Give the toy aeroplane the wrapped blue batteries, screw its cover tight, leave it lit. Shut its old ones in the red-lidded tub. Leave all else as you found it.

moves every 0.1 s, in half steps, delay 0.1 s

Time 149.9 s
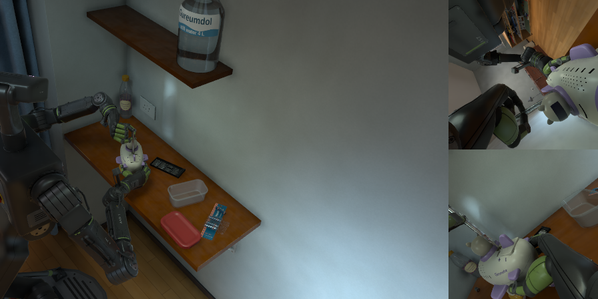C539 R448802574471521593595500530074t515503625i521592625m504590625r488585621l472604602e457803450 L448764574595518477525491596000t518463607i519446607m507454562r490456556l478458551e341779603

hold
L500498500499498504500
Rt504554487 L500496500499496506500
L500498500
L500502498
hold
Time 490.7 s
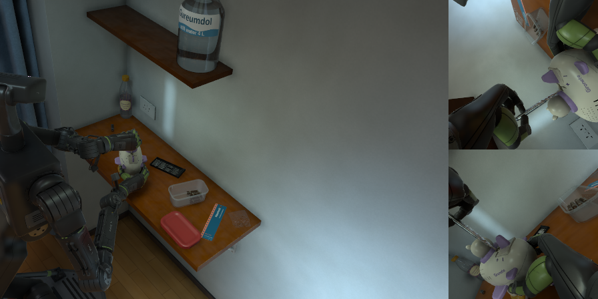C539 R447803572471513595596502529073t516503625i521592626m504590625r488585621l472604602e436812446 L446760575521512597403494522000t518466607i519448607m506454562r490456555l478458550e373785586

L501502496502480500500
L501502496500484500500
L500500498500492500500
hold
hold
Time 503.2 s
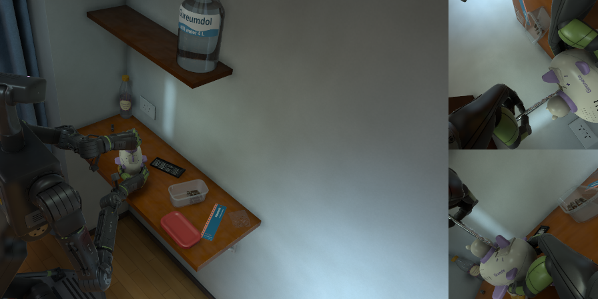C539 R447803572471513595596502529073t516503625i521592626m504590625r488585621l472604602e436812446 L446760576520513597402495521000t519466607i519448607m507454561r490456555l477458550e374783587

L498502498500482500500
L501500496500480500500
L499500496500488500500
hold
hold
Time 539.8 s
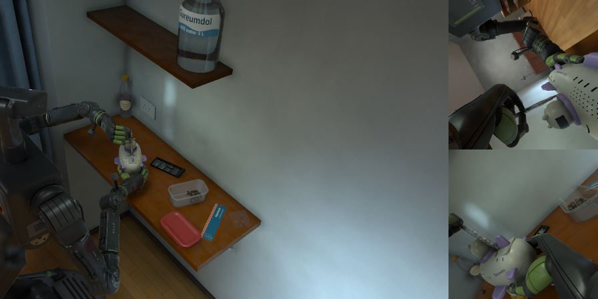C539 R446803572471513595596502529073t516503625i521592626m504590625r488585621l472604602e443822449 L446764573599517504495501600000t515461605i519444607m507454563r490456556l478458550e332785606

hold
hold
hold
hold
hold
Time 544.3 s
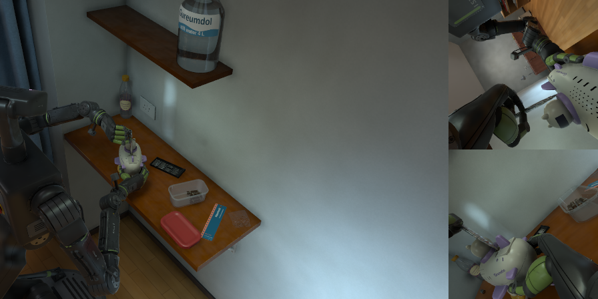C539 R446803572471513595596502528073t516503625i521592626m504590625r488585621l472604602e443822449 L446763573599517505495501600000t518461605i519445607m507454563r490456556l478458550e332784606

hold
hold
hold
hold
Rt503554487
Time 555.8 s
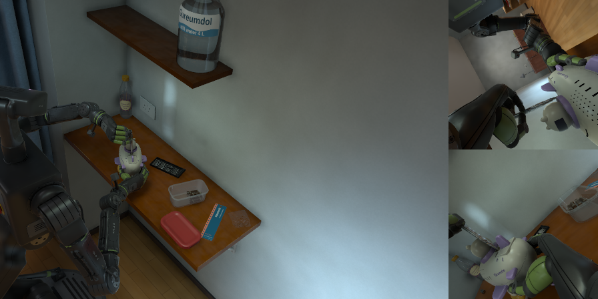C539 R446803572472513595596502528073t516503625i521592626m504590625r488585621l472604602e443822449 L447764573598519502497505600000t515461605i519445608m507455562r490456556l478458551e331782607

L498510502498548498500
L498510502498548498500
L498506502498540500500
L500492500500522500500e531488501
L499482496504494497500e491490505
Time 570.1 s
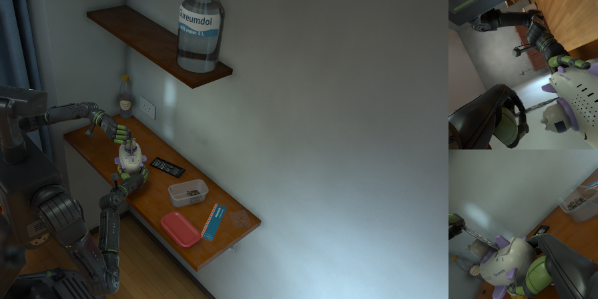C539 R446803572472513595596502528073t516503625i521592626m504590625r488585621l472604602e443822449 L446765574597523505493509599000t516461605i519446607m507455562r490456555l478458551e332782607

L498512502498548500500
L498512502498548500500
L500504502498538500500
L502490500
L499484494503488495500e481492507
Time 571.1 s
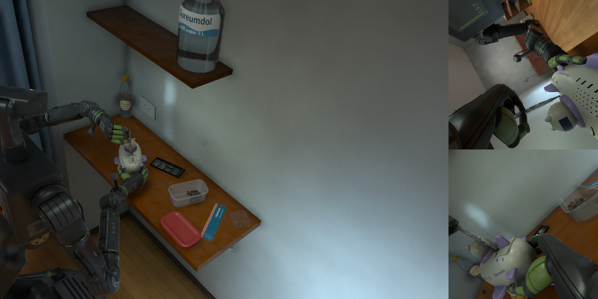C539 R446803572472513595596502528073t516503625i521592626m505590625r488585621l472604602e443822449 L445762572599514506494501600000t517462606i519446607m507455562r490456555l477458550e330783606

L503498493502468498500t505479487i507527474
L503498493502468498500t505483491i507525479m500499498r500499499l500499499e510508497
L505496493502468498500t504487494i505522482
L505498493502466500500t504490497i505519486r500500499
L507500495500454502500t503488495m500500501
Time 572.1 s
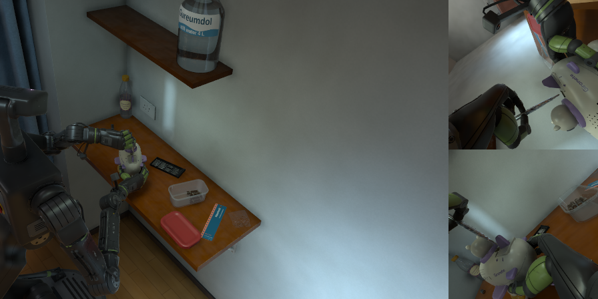C539 R446803572472513595596502528073t516503625i521592626m505590625r488585621l472604602e443822449 L447761573561513578421502561000t518465607i519448607m507454562r490457555l477458550e358801590

L504500499492436503500t505470479i508527469
L500502500500460502500t505471480
L498502500502478502500t505474483i508527471e524498474
L498500500502490502500t504479488i507526475m500500498r500499498l500499499
L500500500500496502500t503483491i506523479
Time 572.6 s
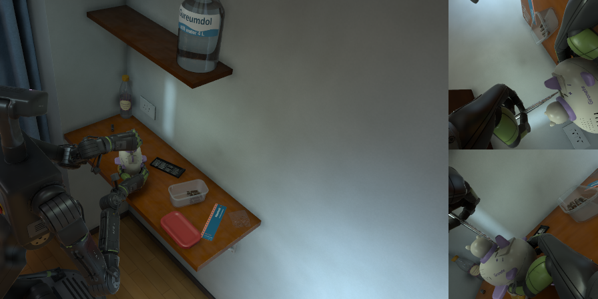C539 R446803572471512595596502529073t516503625i521592626m505590625r488585621l472604602e443822449 L446761575514520597401503514000t518462606i519446607m507454563r490457556l478458551e381800575

Lt502488494i505520483
Lt502489496i505518485
hold
L496498503t502487495m500500501r500500501l500500501
L493496505500496500500
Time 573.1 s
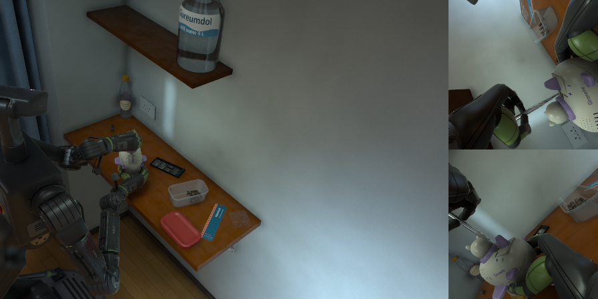C539 R446803572471512595596502529073t516503625i521592626m505590625r488585621l472604602e442822449 L446762575512520597401502512000t518465607i519448607m507455561r490456554l478457549e382800574

L491496505
L494498503502498500500
L498502500
L498504500
hold
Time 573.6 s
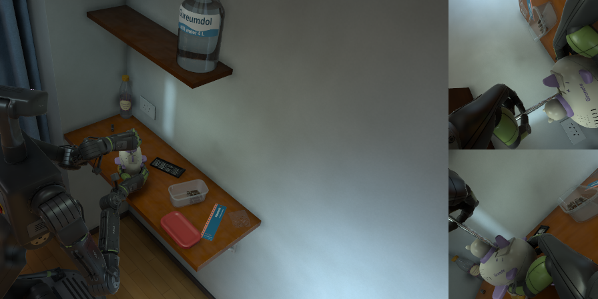C539 R446803572471512595596502529073t516503625i521592626m505590625r488585621l472604602e442821449 L445762576510519598401502510000t518465607i519448607m507455562r490456555l477457550e381800574

hold
hold
L499494496498500502500
L499492494498502502500
hold
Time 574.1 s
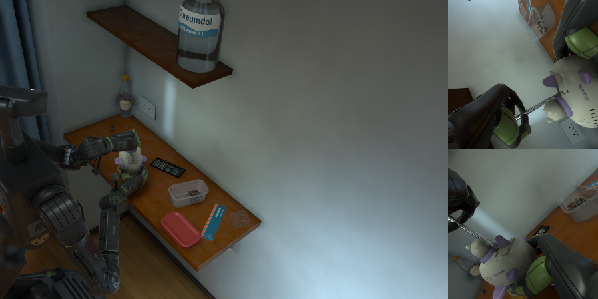C539 R446803572471512595596502529073t516503625i521592626m505590625r488585621l472604602e442821449 L445762576510520598401501510000t518465607i519448607m507455562r490456555l477457550e381800574

L498500500
hold
L498502500
hold
L498500500
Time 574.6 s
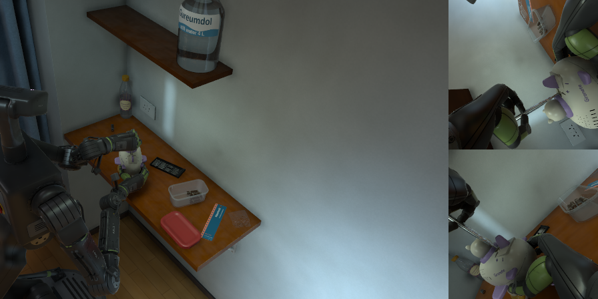C539 R446803572471512595596502529073t516503625i521592626m505590625r488585621l472604602e442821449 L445762575511520597401501511000t518465607i519448607m507455562r490456555l477457550e382800574

hold
Rt504554487m500480497
hold
L500496500502500502500
L500494500503502504500t501486493i504517486m500500501r500501500l501501500
L500498500
L498502502498500500500
L497510507494500499500
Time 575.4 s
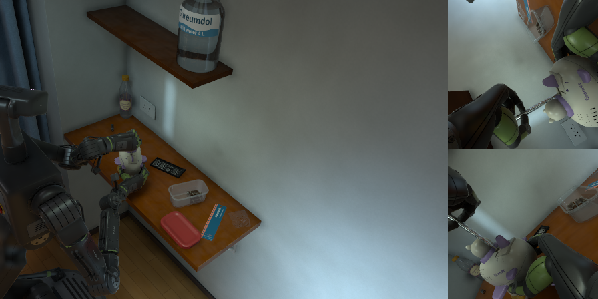C539 R446803572471512595596502529073t516503625i521592626m504590625r488585621l472604602e442821449 L446762575511519598401499512000t518465607i519448607m507455562r490457555l478458550e382800574

L495514509489504496500
L495512507491524495500
L494510503495546497500t503483491i505520483
L495510505497558496500t504480489i505522480e412516558
L495512505497560496500t505477486i506524477e399506566
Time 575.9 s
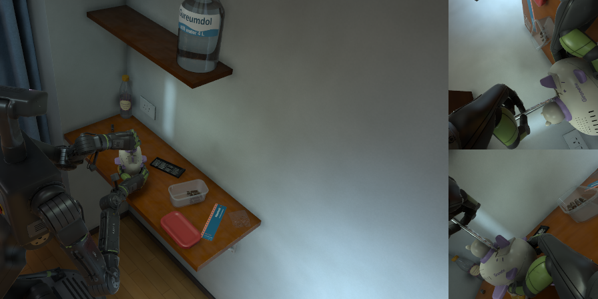C539 R446803572471512595596502529073t516503625i521592626m504590625r488585621l472604602e443821449 L446763576529523593404504528000t516465606i519448607m507455562r490457555l478458550e374803578

L495512505500560498500t505474484i507526474
L496510503500562500500t506472481i508527470
L498512502500562500500t506471480i508528469
L498512502500560500500t507472480
L498510502498556500500t507473481i509529468
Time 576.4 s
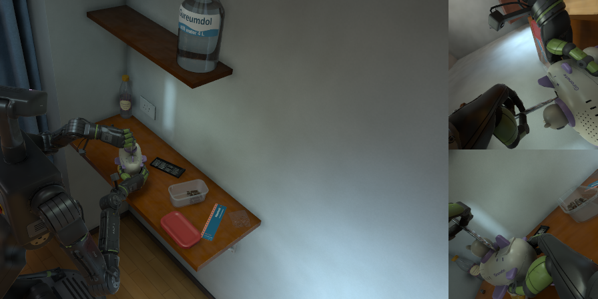C539 R446803572471513595596502529073t516503625i521592626m504590625r488585621l472604602e443822449 L446764575574521564434505575000t516462606i519446608m507454562r490457555l478458550e347800595

L499510504498552500500
L501508506498538500500
L501508506498518500500
hold
L502508498500502502500
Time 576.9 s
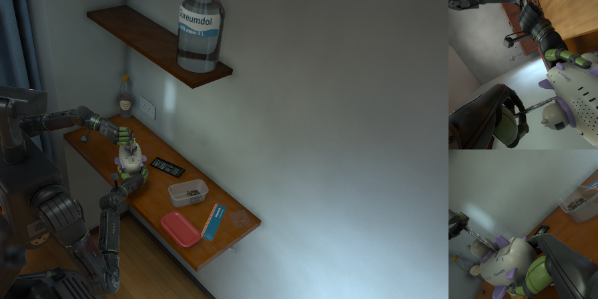C539 R446803572471513595596502529073t516503625i521592626m504590625r488585621l472604602e443822449 L447764575592521532466505594000t516461605i519445608m507454562r490457555l478458550e332787605

hold
hold
hold
L502510498500520500500
L504512499500538498500e496498501
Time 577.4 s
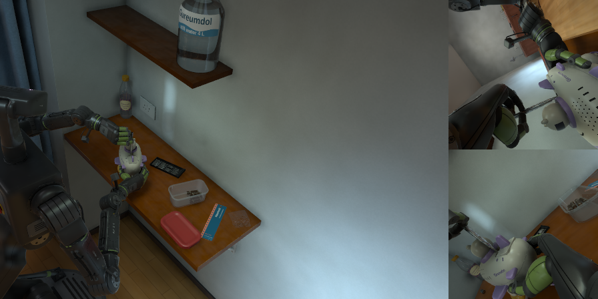C539 R446803572471513595596502529073t516503625i521592626m504590625r488585621l472604602e443822449 L447765574593521530468505595000t515461605i519445608m507454562r490457555l478458550e332786605

L503512504498544498500e513518490
L500512500498548500500e528524488
L500512500500548500500
L500512500500550500500
L498512500498550500500t508475483
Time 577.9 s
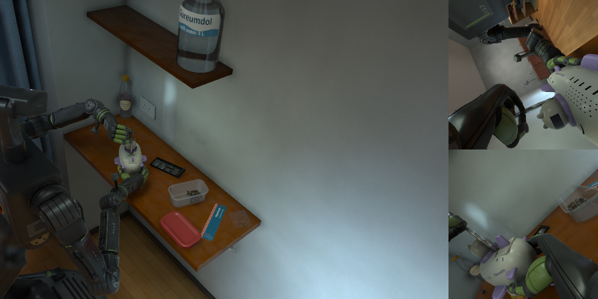C539 R446803572471513595596502529073t516503625i521592626m504590625r488585621l472604602e443821449 L447765574597520491508506599000t515461605i519445608m507454562r490457555l478458550e337788604

L498510502498546498500
L500498502500530498500
L500486498502510500500
L495486493505474495500
L490492489510438488500t506477486i508529472e410504507
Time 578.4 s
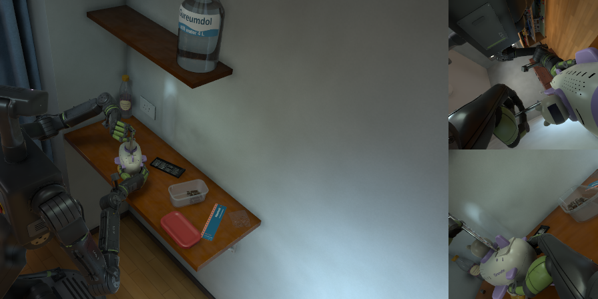C539 R446803572471512595596502529073t516503625i521592626m504590625r488585621l472604602e443822449 L447764573593520468532505595000t517461605i519445607m507454562r490457555l478458550e348787603

L486496486514426486500t505480488i507527474e396492510
L490494487510440488500t505477485i508529471
L499494490503454493500t505474482i509530468
L503498493502460498500t505476484i508529470
L503498491502462500500t504479487i507528473
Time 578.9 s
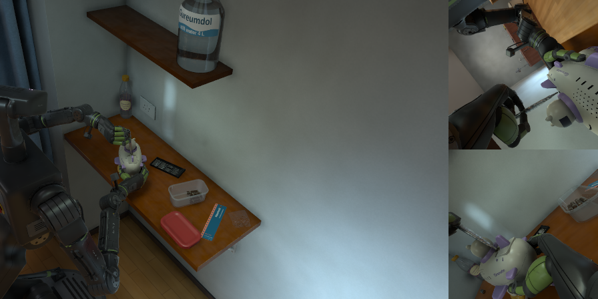C539 R446803572471513595596502529073t516503625i521592626m504590625r488585621l472604602e443822449 L445762573597512522478498598000t518461605i519445607m507454562r490457555l478458550e329785606

L503496491502462498500t504483491i507526478m500500498r499499499l500499499
L505498493500458498500t503487494i506523481
L508498497500446502500t503491497i505520485
Rt502554487m501480497 L508496497500436502500t502486494i505521482m500500501
L508496497500432502500t503480490i506522479r500500501l501500501
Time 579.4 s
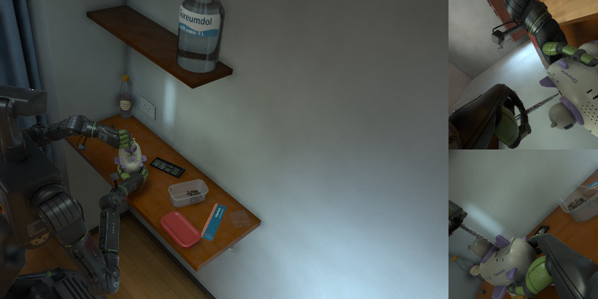C539 R446803572472513595596502528073t516503625i521592626m504590625r488585621l472604602e442822449 L446762573580511559441497581000t519465607i519448608m507455561r490456555l478457549e341796599

L508496501495422505500t504476486i507523476
L509496509489410506500t504473483i507525473
L507498505490420503500t504471480i508527469l500501501
L502502498496444503500t505471480i509528468
L500502498500466502500t504473482i508527470e543496463
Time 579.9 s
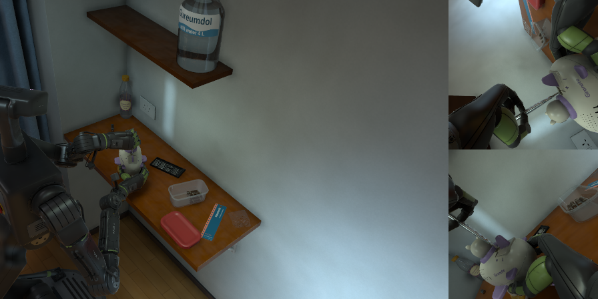C539 R446803572471512595596502529073t516503625i521592626m504590625r488585621l472604602e442822449 L446761576524519595403500524000t518463606i519447608m507454562r490456556l478458551e375801579

L498502500500480502500t504477486i508526473
Lt503481490i507524477m500500499r500500498l500499499e509506480
Lt502485493i506522481m500500498r500499498l500499498
Lt502489495i505519484m500500499r500500499l500499499
Ll501500500
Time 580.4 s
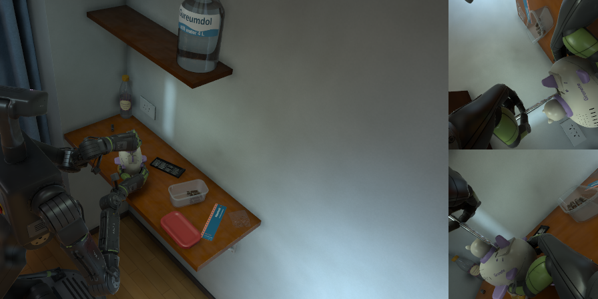C539 R446803572471512595596502529073t516503625i521592626m504590625r488585621l472604602e443822449 L446762576511519598401499512000t518464607i519447608m507454561r490456554l477457550e382801572

hold
L498498500502500500500i504517485m500500502r500500501
L500496502
hold
L498500500
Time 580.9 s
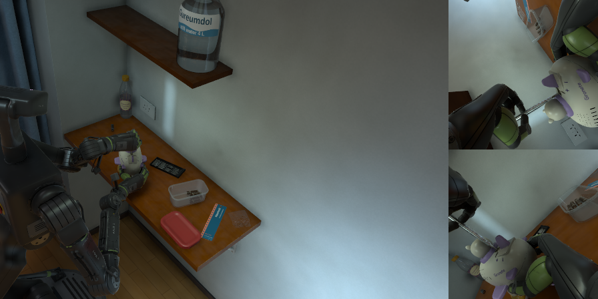C539 R446803572471512595596502529073t516503625i521592626m504590625r488585621l472604602e443822449 L446762576511518598401499512000t519465607i519448608m507455562r490456555l478458550e381801572

L496508503496500499500
L495516507491500495500
L495514509491516495500
L495512505493540497500t503482492i505519482l500501501
L495510505495554497500t504479489i506522479e418516557
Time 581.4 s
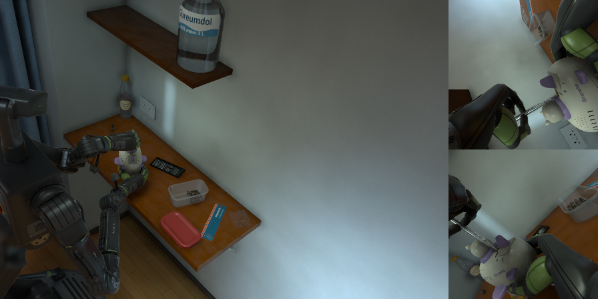C539 R446803572471512595596502528073t516503625i521592626m504590625r488585621l472604602e443822449 L446763577520522595402503520000t517465607i519448608m507454563r490456555l478458550e378803573

L497510505497558494500t504476486i506524476e403506569
L496512503499560496500t505473483i507525473l501500500
L498512500502562498500t506471481i508527469
L498512502500562500500t507471480i509528467
L498512502500560500500t507472481
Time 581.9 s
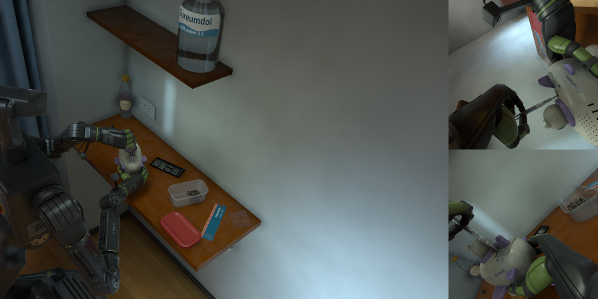C539 R446803572471512595596502528073t516503625i521592626m504590625r488585621l472604602e443822449 L446764575568520571427506568000t516463606i519447608m507454563r490456556l478458551e355804589

L500512502500558500500
L501512504500552502500
L501510506498544502500
L501510504498528500500
L501510504
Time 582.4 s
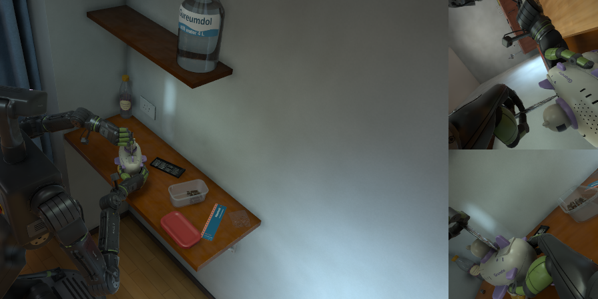C539 R446803572471513595596502528073t516503625i521592626m504590625r488585621l472604602e443822449 L447764574592520534465505593000t516461605i519445608m507454563r490456556l478458551e334788604

Lt507474482
hold
hold
hold
L502512500500518502500
L502512500502536502500e493492505
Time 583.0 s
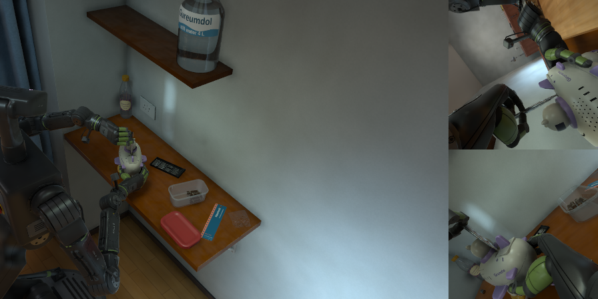C539 R446803572471513595596502528073t516503625i521592626m504590625r488585621l472604602e443822449 L447764574593520531467505594000t516461605i519445608m507454563r490456556l478458551e332786605

L501512504502542500500e509514493
L500512500500546500500
L500514500498548500500
L500514500498550500500
L500514500500550500500
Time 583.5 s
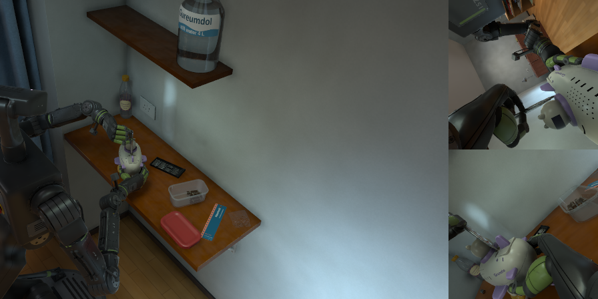C539 R446803572471513595596502528073t516503625i521592626m504590625r488585621l472604602e443821449 L447765574598519496503504600000t516461605i519445608m507454563r490456556l478458551e336787604

L500512500500548500500
L500502500500532500500t507475483
L500488500
L497484496503476495500e465496507
L495490491509442491500t506476484i509530468
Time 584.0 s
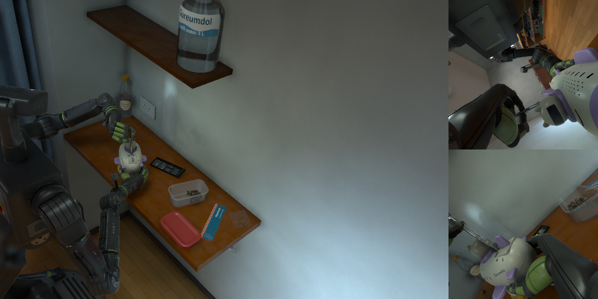C539 R446803572471512595596502529073t516503625i521592626m504590625r488585621l472604602e443822449 L447764573592520465535505594000t517461606i519445607m507454563r490456556l478458551e347787604

L488496488512428488500i509530469
L492494489508438489500t506475483i509530467
L497494492505452493500
L501496494502460498500
L503498493502464498500t504478487i508529471
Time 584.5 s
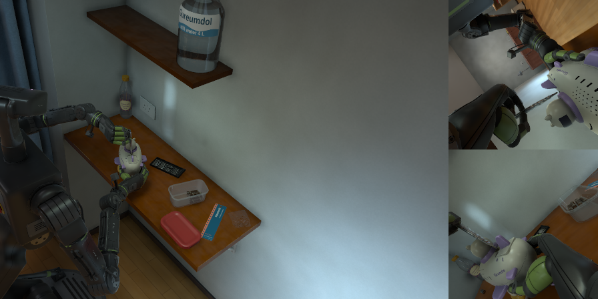C539 R446803572471513595596502528073t516503625i521592626m504590625r488585621l472604602e443822449 L446762573598513517483497599000t518461605i519445607m507454563r490456556l478458551e330783606

L503498493502464498500t504481489i508527474m500500499e526528486
L503498493500460500500t503485493i507525478m500500498r500499498l500499499
L505498495500450500500t503489496i506522482
L508498497500440502500t502490496i505521483r500500499
L508496499500434502500t503484493i506522480m500500501e621560431
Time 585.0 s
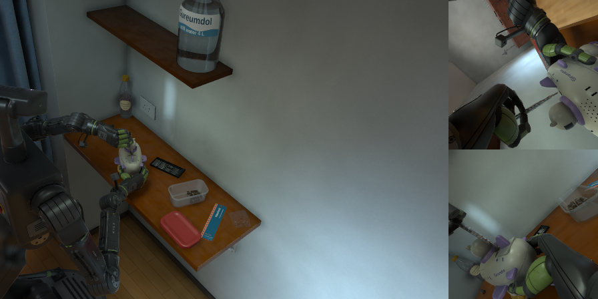C539 R446803572472513595596502528073t516503625i521592626m504590625r488585621l472604602e443822449 L446762572585511551449497586000t518463606i519447607m507454561r490456555l478458550e339793601

L508496501496424503500t503478488i507523477r500501501l500500501e641544416
L509498505493412505500t503475485i507524474
L505498505491414505500t504471480i508527469
L502500500494436503500t504470480i508527468l501501501e591488436
L498502498500460502500e549498452
